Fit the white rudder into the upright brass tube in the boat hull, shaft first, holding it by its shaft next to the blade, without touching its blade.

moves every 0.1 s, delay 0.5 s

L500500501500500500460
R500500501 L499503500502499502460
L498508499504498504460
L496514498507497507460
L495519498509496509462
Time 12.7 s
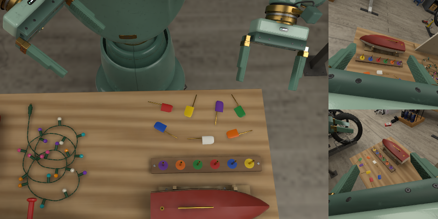C571 R459626325574545450451485414110e364647342 L551653318482547414402483512110e601676400

L494521497511495511500
L494522496512494513500
L494523496512493513500
L493522496512493513500
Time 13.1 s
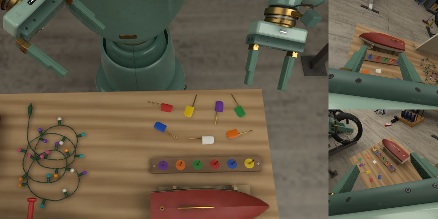C571 R459626325574545450451485414110e364647342 L550656317481551416403477508039e601675400

L493520496512493513500e503483498
L493520496512492512500e503481497
L492519496512492512500e502480495
L492518496512491512500e500490490
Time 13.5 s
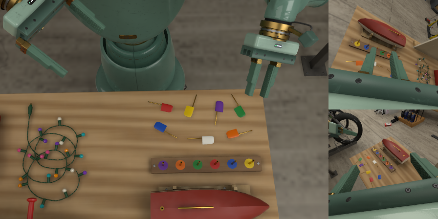C571 R459626325574545450451485414110e364647342 L547666315479561424408461495030e602671401

L492518496512491512500
L493518496512491512500
R500499500 L492518496513491512500
L492518496513491511500
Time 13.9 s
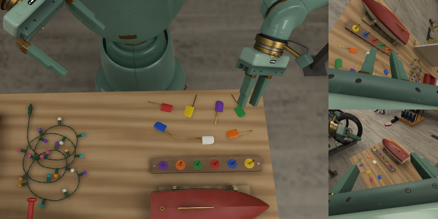C571 R459626325574545450451485414110e364647342 L544675313475570433418448476030e604663399

L491517495512491510500
L491517495513490510500
L490517496513490510500
L490517495513490510500
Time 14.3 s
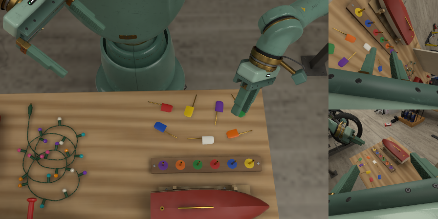C571 R459626325574545450451485414110e364647342 L541683311470578445434441453030e602667393

L490516495513491510500
L489516495513491510500
L489516495514491509500
L488517495514491509500
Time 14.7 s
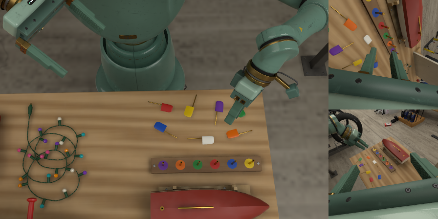C571 R459626325574545450451485414110e364647342 L537690310466582454448443436030e599672386

L488516494514491509500
L488517495514491509500
L489516495514491509500
L489517496514491509500
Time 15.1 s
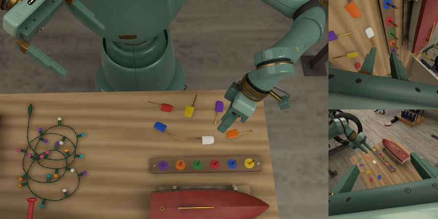C571 R459626325574545450451485414110e364647342 L533697307460585466466452419030e595676380

L490517496515492509500
L490518496515492509500
L492516497514493509500
L493516498512494508500
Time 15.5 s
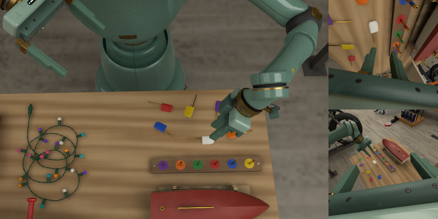C571 R459626325574545450451485414110e364647342 L527705305452586480484470406030e591680374

L495513499510495506500
L496511500508496505500
L496510500505498503500
L497510500502499501500
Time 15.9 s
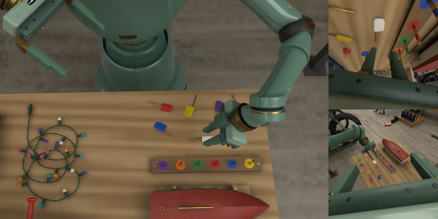C571 R459626325574545450451485414110e364647342 L523712303444583492496487401030e587683370

L498508500
L499503500500500500500
hold
hold
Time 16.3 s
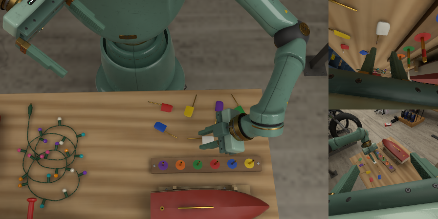C571 R459626325574545450451485414110e364647342 L521717303439579498502500400030e585686369

hold
hold
hold
L500499501
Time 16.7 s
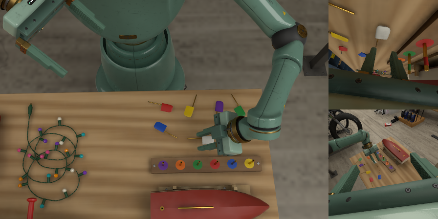C571 R459626325574545450451485414110e364647342 L521719303438579499502500400030e584687369

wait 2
L500499501500500500486
L500500502
L499502503
L498503504
L498503505
L499503505
L499503505
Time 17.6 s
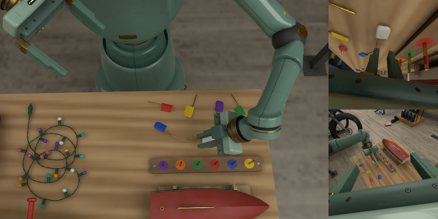C571 R459626325574545450451485414110e364647342 L521720303438579499502500400016e585687369

L498503505
L498503505
L499503504
L499504504
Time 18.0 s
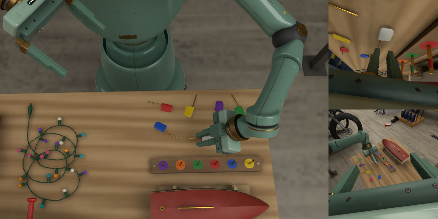C571 R459626325574545450451485414110e364647342 L520721305438579499503500400016e585688371

L499504503
L499504502
L500504501
L500503500
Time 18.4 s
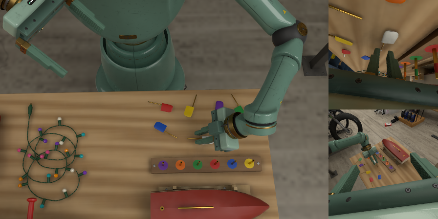C571 R459626325574545450451485414110e364647342 L520722307438579499502500400016e586688372

L500502500
hold
L500502501
hold
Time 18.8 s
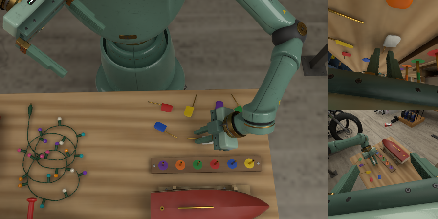C571 R459626325574545450451485414110e364647342 L520725307438579499502500400016e586689373

L500499500
hold
hold
L500500501
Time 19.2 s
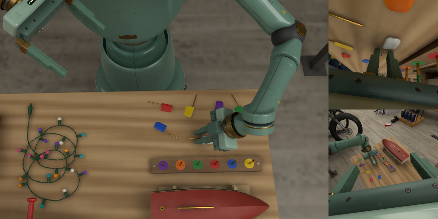C571 R459626325574545450451485414110e364647342 L519725307438579499502500400016e585690373

hold
hold
L500499501500500500484
hold
hold
L500500500499500500500
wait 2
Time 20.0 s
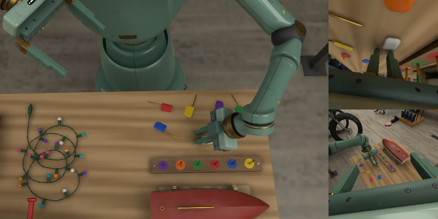C571 R459626325574545450451485414110e364647342 L519725307438579499502500400016e585689373

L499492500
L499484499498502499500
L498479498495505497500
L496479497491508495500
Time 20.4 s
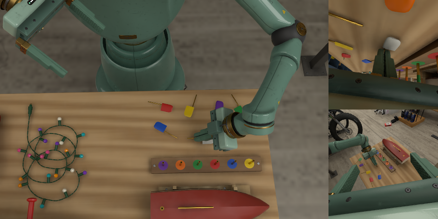C571 R459626325574545450451485414110e364647342 L519725307438579498502500400002e586690373

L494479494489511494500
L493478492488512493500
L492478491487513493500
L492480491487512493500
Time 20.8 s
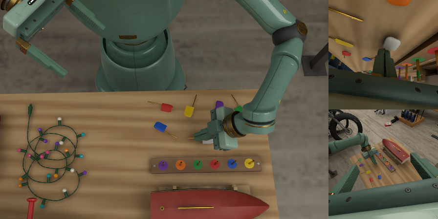C571 R459626325574545450451485414110e364647342 L519721307439579498501497400002e586687371

L491482489487512493500
L491483488487512493500
L490484488487513493500
L490485488487513493500
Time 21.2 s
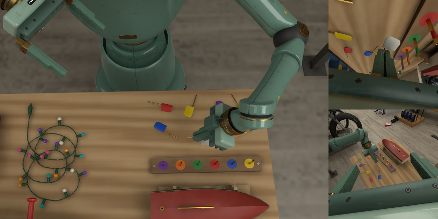C571 R459626325574545450451485414110e364647342 L516711304447584493481480404002e584684366

L490486487487512493500
L491487486487512492500
L491488485488512492500
L491489485488513493500
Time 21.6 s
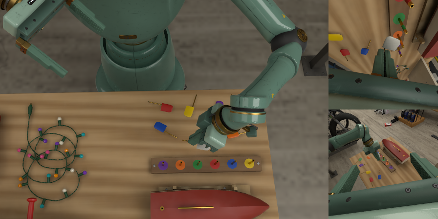C571 R459626325574545450451485414110e364647342 L513705299452587486464467413002e580682360

L490489485487513493500
L491490485487512492500
L491491485488512492500
L491492485488512493500
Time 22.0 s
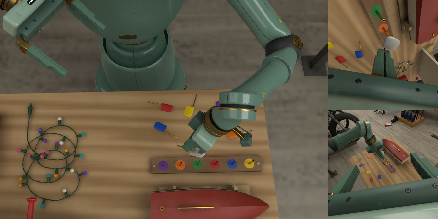C571 R459626325574545450451485414110e364647342 L509699294458588478445457429002e575681354

L492493484487512493500
L493493484487512492500
L493494484487512492500e485506493
L492494484487512492500
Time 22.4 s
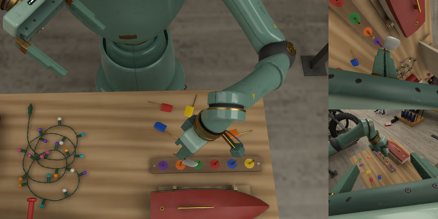C571 R459626325574545450451485414110e364647342 L505695287463588470429452449002e569680349

L493496483487513492500
L494497483487512492500
L494498484487512492500
L495498485487512492500
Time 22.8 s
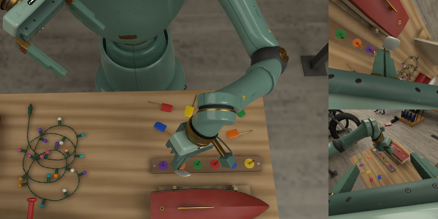C571 R459626325574545450451485414110e364647342 L501692280466586461416454471002e564681346

L495499485487512492500
L496500485487512492500
L495501485487512492500
L496502486487512493500
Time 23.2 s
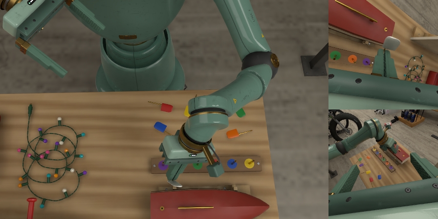C571 R459626325574545450451485414110e364647342 L498691273468581451408461496002e559684345

L496504487487512493500
L497504489487511492500
L498505491488510493500
L499505493490509494500
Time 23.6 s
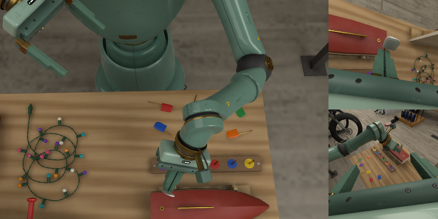C571 R459626325574545450451485414110e364647342 L496691265467574442406475522002e556686345

L499505495492508495500
L499505496493506496500
L499506498496503498500
L499507499
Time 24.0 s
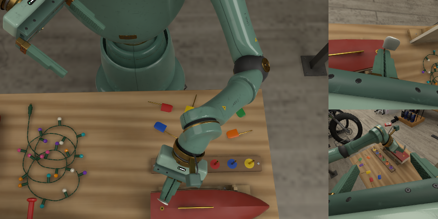C571 R459626325574545450451485414110e364647342 L494693261464568435408489539002e556689346

L500505499
hold
hold
hold
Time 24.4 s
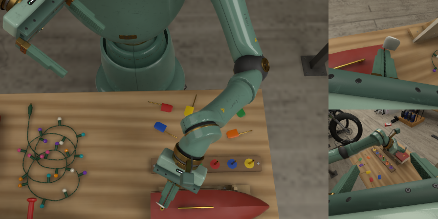C571 R459626325574545450451485414110e364647342 L494695258462563432413500549002e556691347

L500500501500500500508
L500502501
L500504500
L500504500
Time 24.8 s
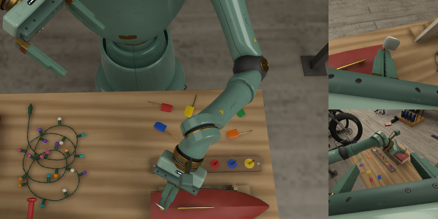C571 R459626325574545450451485414110e364647342 L494697258462562432413500549002e556691348

L500503501
L500503501
hold
L500502500
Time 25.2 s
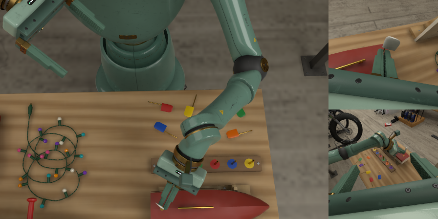C571 R459626325574545450451485414110e364647342 L494698258462562432413500549002e556692348

L500502500
L500504501
L500504501
L500505501
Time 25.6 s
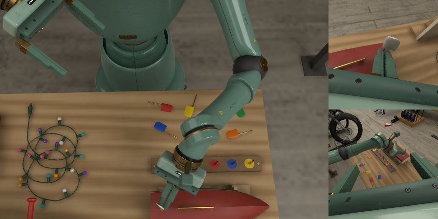C571 R459626325574545450451485414110e364647342 L494699258462562432413500549003e556692348

L500505500
L500505500
L500505501
L500505501
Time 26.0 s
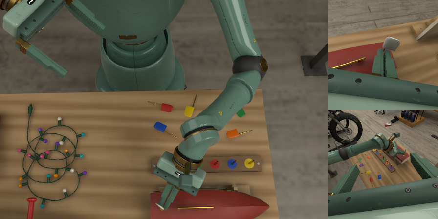C571 R459626325574545450451485414110e364647342 L494701258462562432413500549003e556693349

L500503501
hold
hold
L517499539e527511526
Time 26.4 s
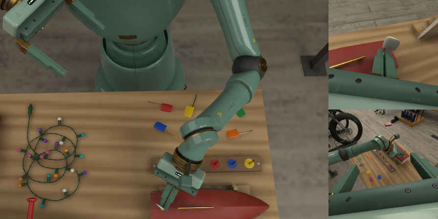C571 R459626325574545450451485414110e364647342 L494704258462562432413500549003e556694350

L534499578e556514553
L533496577499501499540e554506551
L516491540500501499540
L502492508501501500533
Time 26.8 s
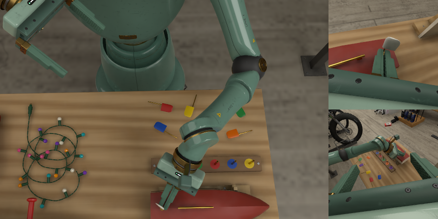C571 R459626325574545450451485414110e364647342 L494705258462562432413500549003e556694350

L499495499
hold
L501498501
hold
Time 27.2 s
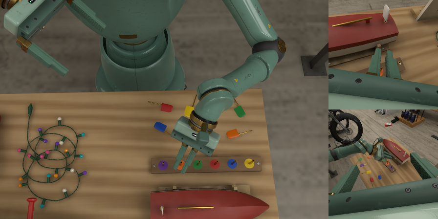C571 R460626325574545450451484414110e364647342 L505703283462561431413501549040e574697366

hold
hold
hold
hold
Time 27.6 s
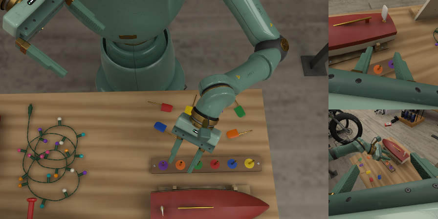C571 R459626325574545450451485414110e364647342 L505701283461562432413500549045e575697366

hold
hold
hold
hold
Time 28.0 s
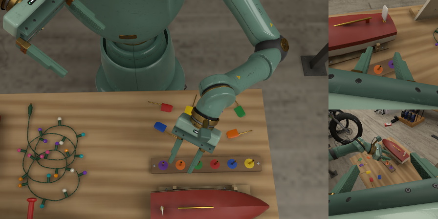C571 R459626325574545450451485414110e364647342 L505701283461562432413500549045e575696366

hold
hold
hold
hold
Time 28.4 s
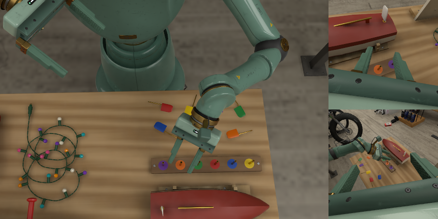C571 R459626325574545450451485414110e364647342 L505701282461562432413500549045e575696366

done
